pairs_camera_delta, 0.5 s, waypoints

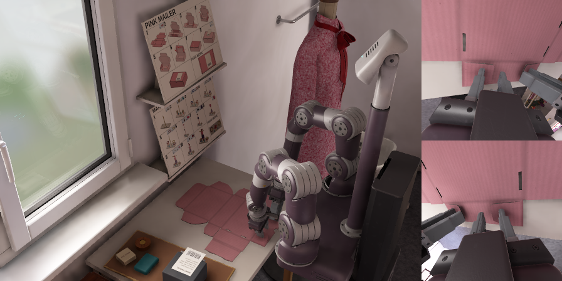R 261 307 2015, -20 95 26, 51 -13 85, 30. L 205 355 1944, 20 61 77, 50 -73 46, 30. Base. Camera 2151, 0 -83 -55

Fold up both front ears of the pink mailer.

R: position x=+2 y=-1 z=+8 rotation rx=-0.3 ry=-0.2 rz=+0.5 | L: position x=+2 y=-1 z=+8 rotation rx=+0.7 ry=+0.1 rz=-0.2 | base forward=+0 left=+1 turn_left=+0.0
